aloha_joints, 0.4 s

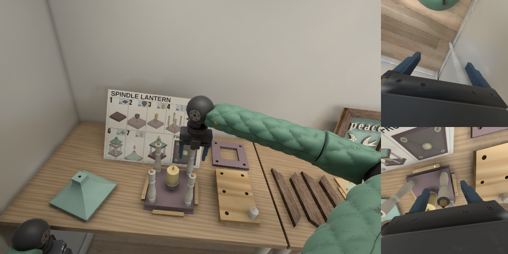R joints 87 67 -90 124 -93 88 -114, 628 -337 999, 1 0 -100, -16 -99 0, 75. L joints -15 0 -12 130 -3 -115 10, 429 150 677, 0 0 -100, 0 100 0, 110. Torso joints 692. Camera 108 -199 1528, 79 -17 -59, -13 -98 12
[-0.266, -0.003, -0.202, 2.267, -0.061, -2.002, 0.169, 1.00, 1.520, 1.175, -1.577, 2.157, -1.629, 1.536, -1.997, 0.68, 0.692]

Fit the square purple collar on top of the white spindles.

[-0.266, -0.003, -0.202, 2.267, -0.061, -2.002, 0.169, 1.00, 1.552, 1.177, -1.545, 2.149, -1.586, 1.580, -2.008, 0.68, 0.692]
